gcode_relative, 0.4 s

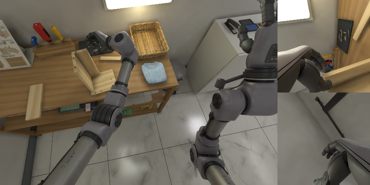R 525 -286 1330, 100 -6 -1, 2 14 99, 68, tips 14 5 124, 24 88 126, 5 88 125, -14 88 121, -37 89 109. L 690 243 1034, -17 85 -50, -98 -20 0, 37, tips 15 -21 124, 23 -73 125, 5 -72 125, -13 -73 121, -34 -73 109. Base. Head 0 66. Camera 220 0 1528, 41 0 -91, 0 -100 0

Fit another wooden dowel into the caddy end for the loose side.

T1 G91 G1 X0.0 Y0.0 Z0.0 A0.0 B0.0 C0.0 S68.7
T2 G91 G1 X1.6 Y0.4 Z9.3 A-0.7 B-1.8 C0.0 S36.3
